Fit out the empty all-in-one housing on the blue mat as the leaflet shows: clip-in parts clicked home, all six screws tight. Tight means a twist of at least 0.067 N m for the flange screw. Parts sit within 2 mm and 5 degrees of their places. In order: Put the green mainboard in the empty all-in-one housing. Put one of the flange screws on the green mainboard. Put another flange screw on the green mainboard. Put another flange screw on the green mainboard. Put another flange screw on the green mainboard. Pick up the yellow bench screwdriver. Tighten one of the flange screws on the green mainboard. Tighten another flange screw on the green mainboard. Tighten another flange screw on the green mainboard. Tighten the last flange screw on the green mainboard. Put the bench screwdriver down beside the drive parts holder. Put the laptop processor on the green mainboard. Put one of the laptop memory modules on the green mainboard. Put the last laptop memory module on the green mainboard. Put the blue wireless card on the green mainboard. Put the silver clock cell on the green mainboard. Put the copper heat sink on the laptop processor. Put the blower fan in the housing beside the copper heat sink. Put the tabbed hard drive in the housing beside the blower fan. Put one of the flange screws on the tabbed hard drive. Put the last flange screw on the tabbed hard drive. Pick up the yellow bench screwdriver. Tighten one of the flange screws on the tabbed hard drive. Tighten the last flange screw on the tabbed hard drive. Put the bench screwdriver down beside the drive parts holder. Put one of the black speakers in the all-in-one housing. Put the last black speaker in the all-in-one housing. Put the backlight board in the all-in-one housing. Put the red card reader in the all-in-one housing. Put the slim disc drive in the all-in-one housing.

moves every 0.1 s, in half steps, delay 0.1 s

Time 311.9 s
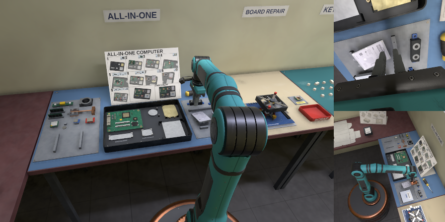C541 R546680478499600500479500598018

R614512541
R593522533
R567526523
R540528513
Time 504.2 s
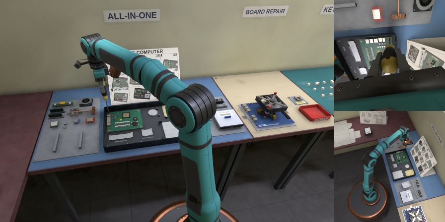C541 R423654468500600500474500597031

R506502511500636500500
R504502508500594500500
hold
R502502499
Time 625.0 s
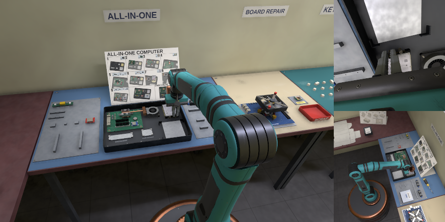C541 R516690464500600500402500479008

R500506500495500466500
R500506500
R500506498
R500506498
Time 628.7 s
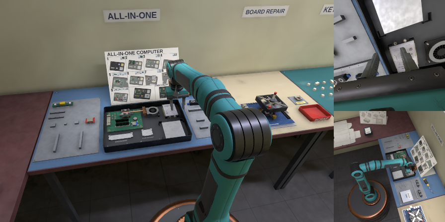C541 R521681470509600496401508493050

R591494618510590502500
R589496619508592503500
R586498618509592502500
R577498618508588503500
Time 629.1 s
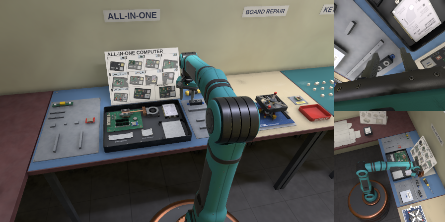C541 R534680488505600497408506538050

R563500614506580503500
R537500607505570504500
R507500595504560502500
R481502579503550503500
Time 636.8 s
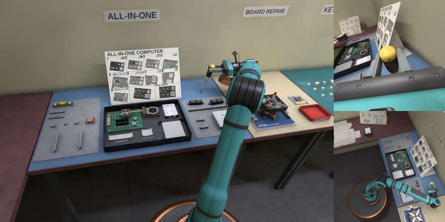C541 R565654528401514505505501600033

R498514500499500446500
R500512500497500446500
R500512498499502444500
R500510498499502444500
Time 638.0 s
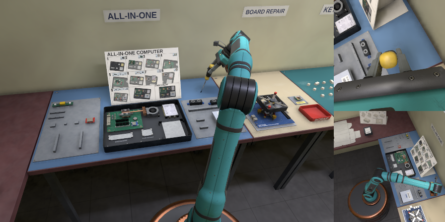C541 R566658528446584502505501600032

R504502498497500446500
R504500500498500454500
R502500500498500464500
R502496498501500478500
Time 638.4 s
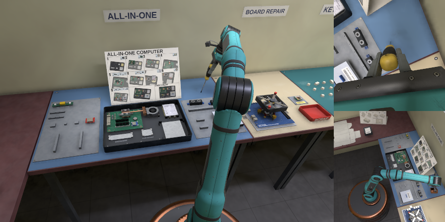C541 R567658528471596501505500600032

R502492498501500488500
R502482498
R502468498
R500448498500500498497
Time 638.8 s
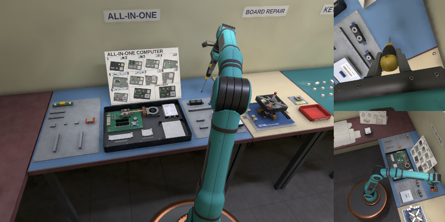C541 R567658528480598501505500600032

R500436496
R498446498
hold
hold
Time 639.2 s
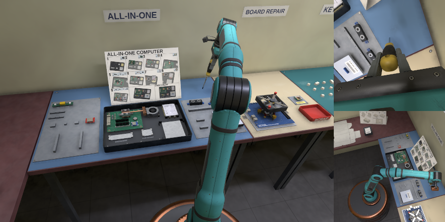C541 R567650528481598501505500600031

R498494498
hold
hold
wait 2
R498482496502496500490
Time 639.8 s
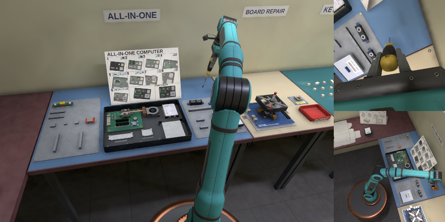C541 R567649528481598501505500600031

R494468492502488500490
R481462477508464500490
R465466459512438498500
R447476441518406496500
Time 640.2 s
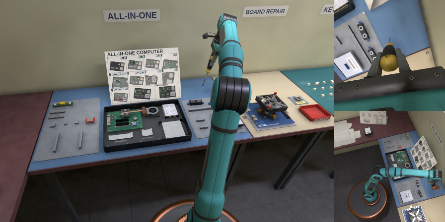C541 R566645526481598501495498600031

R437482431521382494500
R433490427524366493500
R431494426525358493500
R435496428523354494500
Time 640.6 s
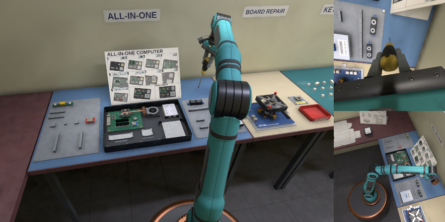C541 R556643516484599501437489577031

R436496431521352493500
R440498434520350494500
R442496435519350493500
R442496435517350495500
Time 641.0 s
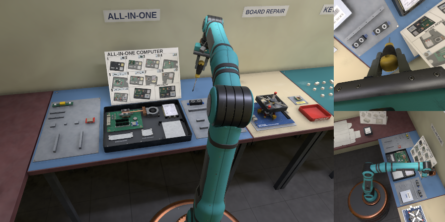C541 R547643506487599501401487506031

R443496434516350495500
R444496436514350495500
R445498435514350494500
R445498437512350494500
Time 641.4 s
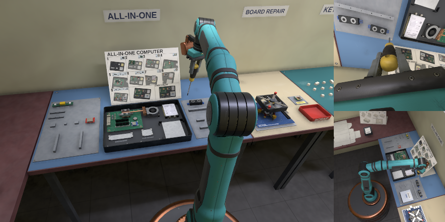C541 R538642496491600500428494431031

R444496435510350494500
R442496436509350495500
R440496435509350495500
R439498431508350495500
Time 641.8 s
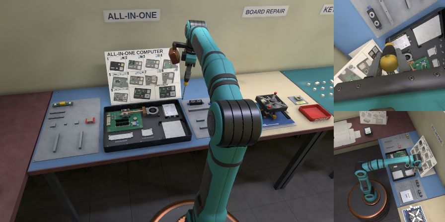C541 R529642486494600500501500400031

R437496429507352495500
R439498430504356493500
R438500430503364495500
R440504435501378496500
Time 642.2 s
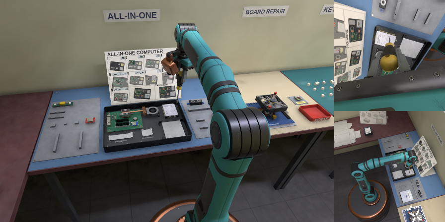C541 R519642475498600501572502431031

R447508440499396496500
R459522454500420496500
R473532467499444498500
R485536481500468500500
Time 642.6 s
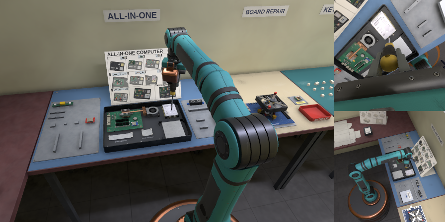C541 R511645467500600500598500480031

R494532489
hold
hold
hold
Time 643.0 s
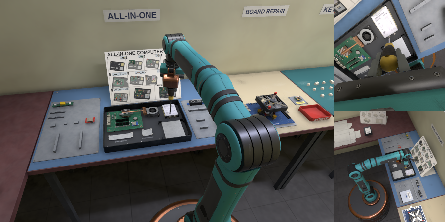C541 R509650465500600500599500489031

hold
R502506498
R500512498
R500516498
R500516498500508500500
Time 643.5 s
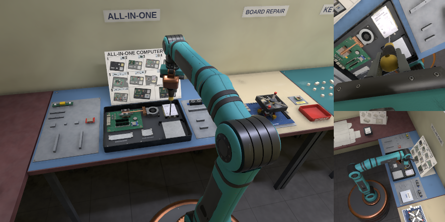C541 R509651465500600500599500489031

R504514498500544500500
R506512497500588500500
R506506497500622500500
R505504494500640500500
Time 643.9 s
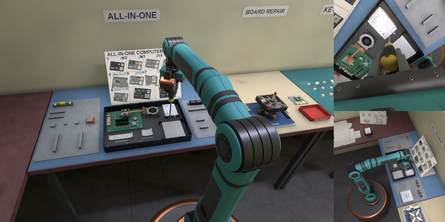C541 R510653465500600500593500463031

R504504494500646500500
R504504492500648500500
R504504493500650500500
R502504492500650500500
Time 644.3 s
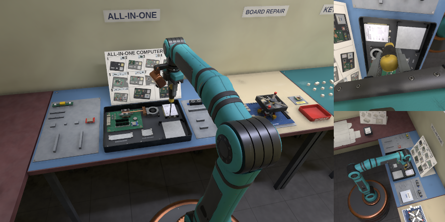C541 R510653464500600500540500408031

R501504492500650500500
R499504492500650500500
R497504492500650500500
R496504493500650500500
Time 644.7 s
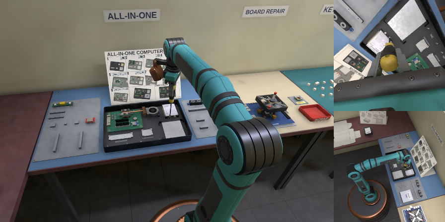C541 R510653463500600500461500408031

R494504494500650500500
R495504494500650500500
R495504496500650500500
R495504497500650500500
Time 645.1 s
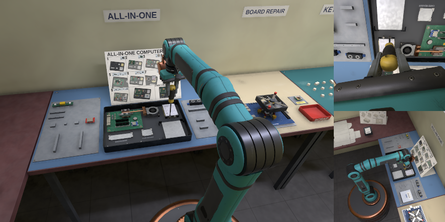C541 R510653463500600500406500465031

R494504498500650500500
R494504500500648500500
R494504501500648500500
R494504502500650500500
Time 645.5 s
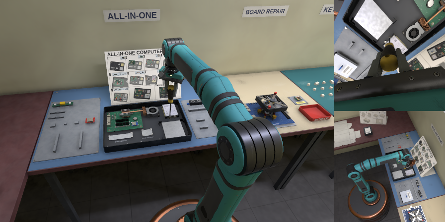C541 R509653463500600500410500544031

R496504505500650500500
R498504504500650500500
R499504504500650500500
R500504504500650500500
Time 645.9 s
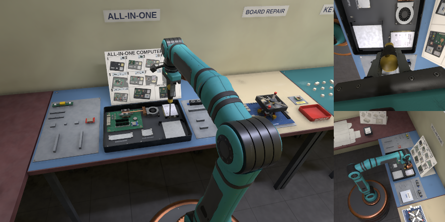C541 R508653464500600500470500595031

R501504504500650500500
R502504504500650500500
R505504503500648500500
R503504503500618500500
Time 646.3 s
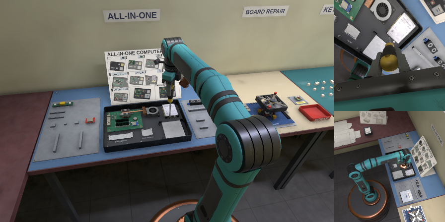C541 R508653464500600500548500588031

R503504501500574500500
hold
hold
hold
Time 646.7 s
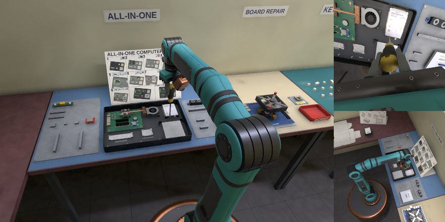C541 R508653465500600500579500561031

hold
R501496498500496500500
R501488498500484500500
R500488497500446500500
R498490496500404500500
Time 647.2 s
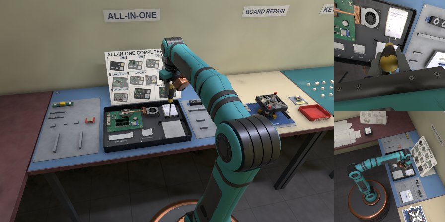C541 R508653465500600500579500562031

R497494495500372500500
R498496494500358500500
R498498492500352500500
R501498491501350502500
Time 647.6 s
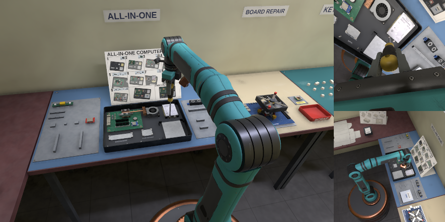C541 R508652464500600500532500595031

R501498490500348502500
R503496492502348500500
R504496493502348501500
R506496494502348501500
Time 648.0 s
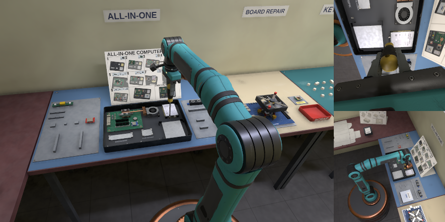C541 R508652463500600500452500588031

R505496494500348500500
R506498495500348500500
R507498497500348500500
R508498498500348500500
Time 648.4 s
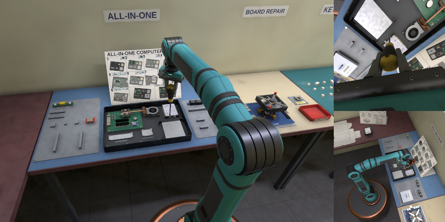C541 R509652463500600500403500524031

R508496500500348502500
R506496499500348502500
R506496500499348502500
R505498503500348500500
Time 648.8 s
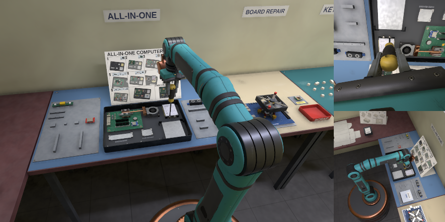C541 R510652463500600500417500445031

R504498504500348500500
R503498505500348500500
R501498504500348500500
R501496504500348500500
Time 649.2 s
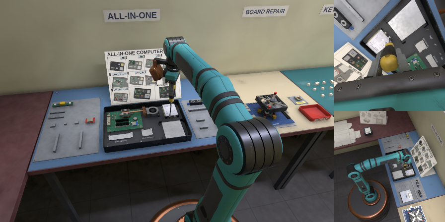C541 R510652464500600500484500401031

R500498504500354500500
R499504502500390500500
R500512500500440500500
R500512497500512500500
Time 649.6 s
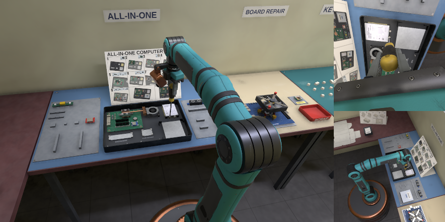C541 R510653465500600500558500419031

R501506496500576500500
R502504494500622500500
R503504492500644500500
R501504492500650500500
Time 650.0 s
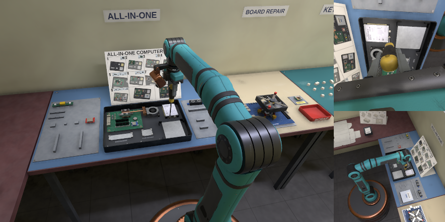C541 R510653464500600500539500408031

R500504492500650500500
R498504492500650500500
R496504493500650500500
R495504493500648500500
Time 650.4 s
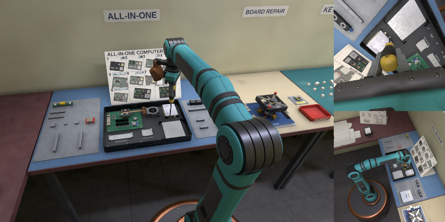C541 R510653463500600500461500408031

R494504495500648500500
R494504494500648500500
R493504496500648500500
R494504498500648500500
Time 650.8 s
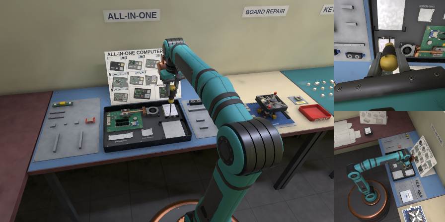C541 R510653463500600500407500464031

R494504499500648500500
R494504500500650500500
R494504501500650500500
R495504502500652500500
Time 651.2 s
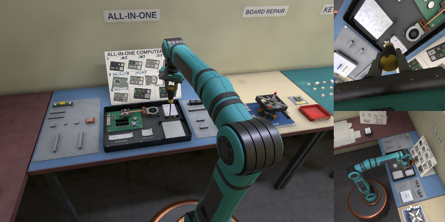C541 R509653463500600500409500541031

R496504505500654500500
R499504504500656500500
R500504504500656500500
R501504504500656500500
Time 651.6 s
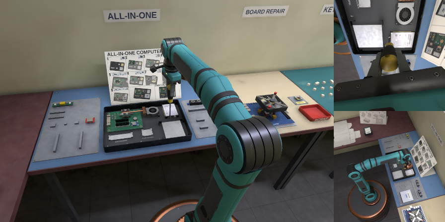C541 R508653464500600500468500595031

R502504504500656500500
R504502504500654500500
R505498503500636500500
R504490503500590500500
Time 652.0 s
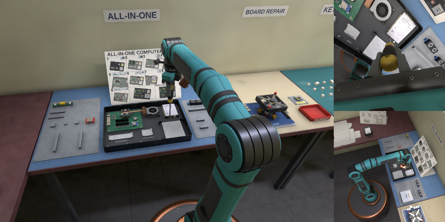C541 R508654464500600500549500587031

R502484499500528500500
R500486497500454500500
R497492495500400500500
R497496494500368500500
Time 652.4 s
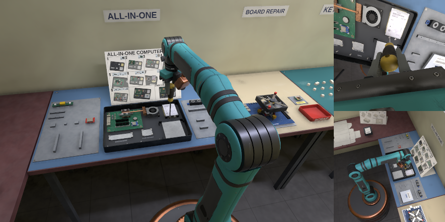C541 R508652465500600500572500569031

R497498492500354500500
R500498491500350500500
R502498491501348502500
R502498492502348502500
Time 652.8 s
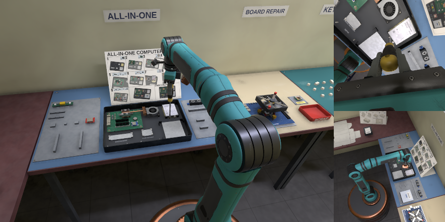C541 R508652464500600500506500600031

R503496492502348500500
R505496493502350501500
R504496493500348500500
R506496494500348500500
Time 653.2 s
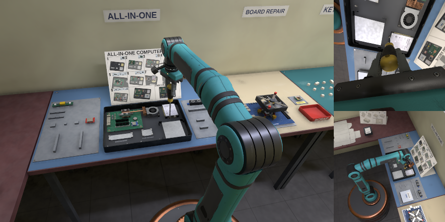C541 R508652463500600500430500572031

R507498495500348500500
R507498497501348502500
R508498499500348502500
R508496500500348502500
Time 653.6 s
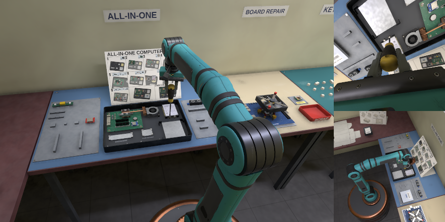C541 R509652463500600500400500498031

R506496499500348500500
R506496501500348500500
R505498504500348500500
R504498505500348500500
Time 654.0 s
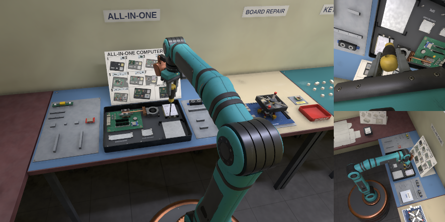C541 R510652463500600500434500425031

R503498505500348500500
R501498504500348500500
R500496504500348500500
R500496504500362500500
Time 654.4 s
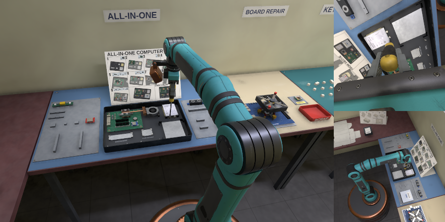C541 R510652464500600500511500401031

R499496502498402499500
hold
hold
hold
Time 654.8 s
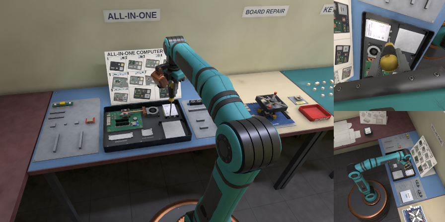C541 R510652465500600500566500425031

hold
hold
R500506497501500501500
R500514497501506501500
